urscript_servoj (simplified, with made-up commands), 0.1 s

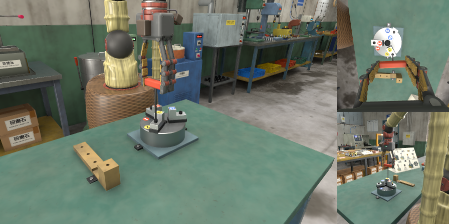R joints -6 -4 26 99 0 57 67, 518 51 214, 1 0 -100, 87 49 1, 79. Torso joints 150. Camera 1087 -90 388, -87 28 -41, 30 96 2
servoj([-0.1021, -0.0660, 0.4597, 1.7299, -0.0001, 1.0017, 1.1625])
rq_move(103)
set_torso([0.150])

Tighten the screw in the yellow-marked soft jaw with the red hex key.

servoj([-0.1070, -0.0619, 0.4594, 1.7266, -0.0082, 1.0050, 1.6816])
rq_move(120)
